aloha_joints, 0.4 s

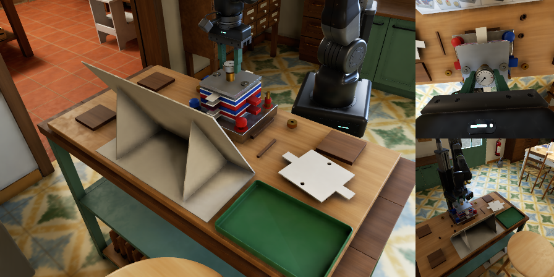R joints 31 19 85 0 77 -14, 393 -279 197, 0 0 -100, -30 -96 0, 40. Torso joints 327. Base. Camera 1228 34 645, -71 -34 -62, -39 92 -6
[0.545, 0.323, 1.476, 0.000, 1.343, -0.246, 0.37, 0.327, 0.000, 0.000, 0.000]

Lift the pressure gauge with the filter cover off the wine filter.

[0.465, 0.247, 1.446, -0.001, 1.448, -0.166, 0.28, 0.328, 0.000, 0.000, 0.000]
